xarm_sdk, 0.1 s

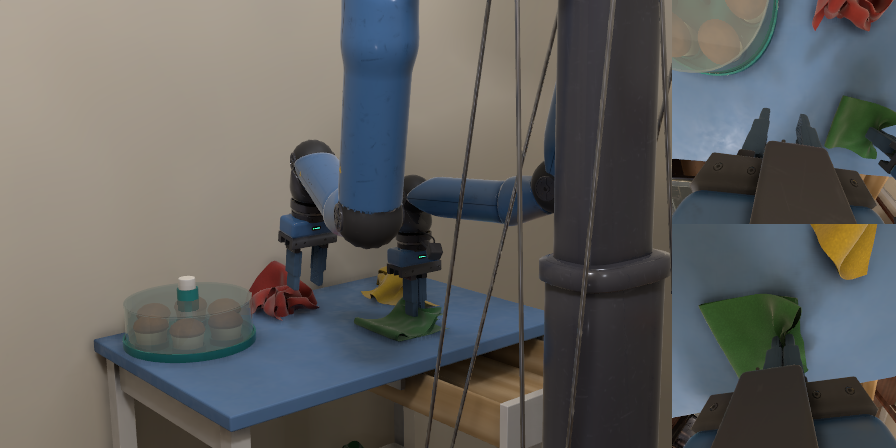R 457 -134 853, -1 -1 -100, -3 -100 1, 6. L 490 93 943, 17 0 -99, 0 -100 0, 40. Base. Camera -984 1012 1401, 81 -55 -20, -56 -83 -3
right.set_servo_cartesian([456.5, -134.0, 852.5, 179.5, 0.4, -1.9])
right.set_gripper_position(57)
left.set_servo_cartesian([490.0, 92.5, 942.7, -180.0, -9.9, -0.1])
left.set_gripper_position(358)
base.move(0.0, 0.0, 0.0)

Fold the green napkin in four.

right.set_servo_cartesian([456.4, -135.1, 844.6, 179.5, 0.4, -1.9])
right.set_gripper_position(61)
left.set_servo_cartesian([489.8, 92.6, 942.6, -180.0, -9.9, -0.1])
